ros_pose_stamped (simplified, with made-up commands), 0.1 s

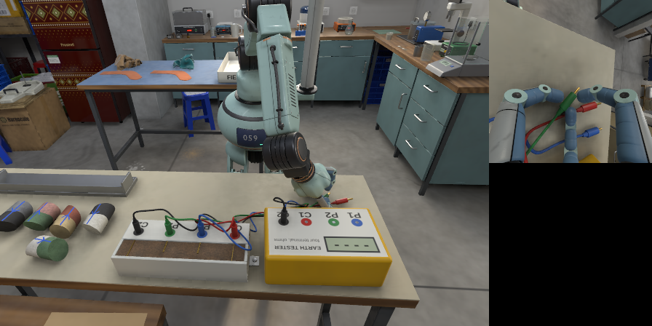R 457 197 13, -39 48 -79, 43 85 31, 24, tips 0 -20 133, 17 10 132, -17 10 132. Base. Camera 1052 30 516, -83 -6 -56, -6 100 -3
pose: {position: {x: 0.4565, y: 0.1969, z: 0.0125}, orientation: {x: -0.172, y: -0.929, z: -0.211, w: 0.250}}
gripper: {position: 0.0237}
thumb: {thumb_x: 0.0000, thumb_y: -0.0198, thumb_z: 0.1327}
index: {index_x: 0.0172, index_y: 0.0096, index_z: 0.1324}
middle: {middle_x: -0.0171, middle_y: 0.0105, middle_z: 0.1324}
base: {forward: 0.0000, left: 0.0000, turn_left: 0.000}

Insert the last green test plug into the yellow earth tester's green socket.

pose: {position: {x: 0.4589, y: 0.1872, z: 0.0125}, orientation: {x: -0.156, y: -0.932, z: -0.207, w: 0.254}}
gripper: {position: 0.0194}
thumb: {thumb_x: 0.0000, thumb_y: -0.0168, thumb_z: 0.1327}
index: {index_x: 0.0142, index_y: 0.0086, index_z: 0.1324}
middle: {middle_x: -0.0141, middle_y: 0.0085, middle_z: 0.1324}
base: {forward: 0.0000, left: 0.0001, turn_left: 0.000}
